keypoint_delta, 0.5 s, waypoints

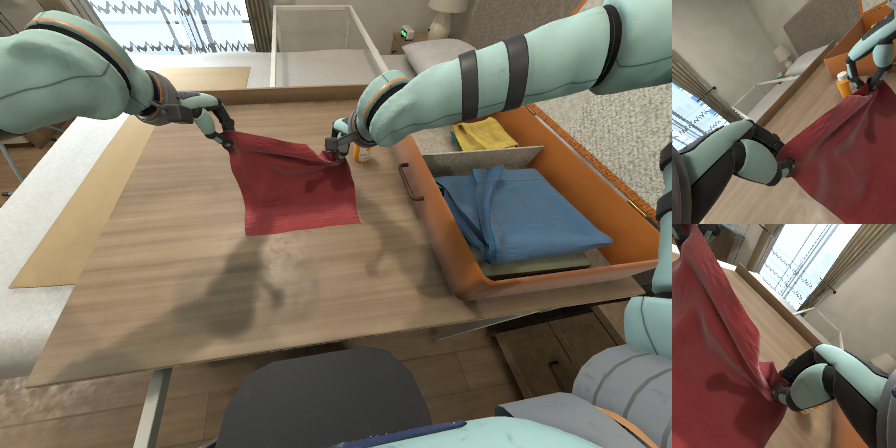R 13 329 390, -15 99 5, -28 -9 96, 0, tips 12 37 103, 18 44 105, 4 45 104. L -195 275 360, 19 98 6, -19 9 -98, 0, tips 13 -40 102, 18 -46 105, 4 -47 104. Base. Head -9 46. Camera 429, 2 84 55, 100 -3 0

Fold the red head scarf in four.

R491539542505501507503498516t502511495i499492497m500496498 L491542542503500511502498511t502493496i499508496m499503499 B500500500
